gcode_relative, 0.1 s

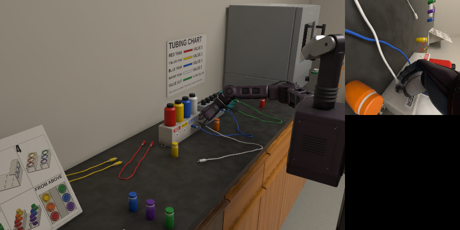R 621 -296 49, 64 -13 -75, 0 98 -17, 10, tips 12 28 105, 20 52 105, 5 50 105, -8 34 56, -18 33 50. Base. Camera -102 1035 653, 53 -77 -35, -83 -56 1

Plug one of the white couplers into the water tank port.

G91 G1 X0.0 Y0.0 Z0.0 A0.0 B0.0 C0.0 S9.0
M100 (thumb) 0.0 2.1 0.2
M100 (index) 0.1 -2.6 0.2
M100 (middle) 0.0 3.3 0.1
